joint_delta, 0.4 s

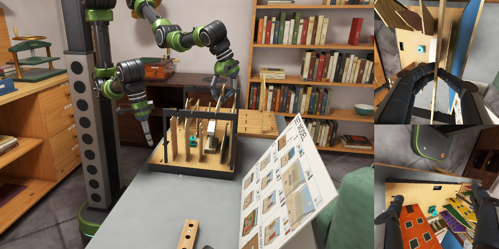R joints 47 -7 126 7 -106 -151, 315 -379 126, -1 56 -83, -35 77 53, 126, tips 0 -75 145, 12 74 146, -12 74 146. L joints -48 57 45 -23 -80 -133, 575 -284 225, -15 0 -99, 99 -1 -15, 0, tips 0 8 144, 12 -7 146, -12 -7 147. Torso joints 658. Base. Camera 660 -1306 529, -19 91 -38, 98 21 0

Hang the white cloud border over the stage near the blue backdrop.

Ri500500500m500500500 L500499487499513506500t500474484i500520489m500523487 B500500500
